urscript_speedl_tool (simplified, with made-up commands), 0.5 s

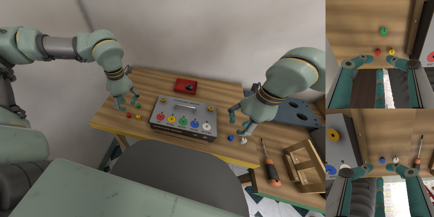R 290 390 224, 0 100 0, 66 0 -76, 34, tips 0 -25 147, 22 12 147, -22 13 147. L -160 397 337, 0 100 0, 97 0 23, 34, tips 0 25 146, 21 -13 146, -22 -12 146. Base. Camera 494, 0 79 62, 100 0 0

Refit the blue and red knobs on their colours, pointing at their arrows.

right: speedl(in_tool([-0.003, 0.016, 0.088, 0.00, 0.00, -0.03]), a=5)
right: rq_move(194)
right: set_thumb([0.000, 0.000, 0.000])
right: set_index([0.000, 0.000, 0.000])
right: set_middle([0.000, 0.000, 0.000])
left: speedl(in_tool([0.000, -0.012, 0.078, 0.00, 0.00, -0.02]), a=5)
left: rq_move(193)
left: set_thumb([0.000, 0.000, 0.000])
left: set_index([0.000, 0.000, 0.000])
left: set_middle([0.000, 0.000, 0.000])
set_base([0.000, 0.000, 0.000])
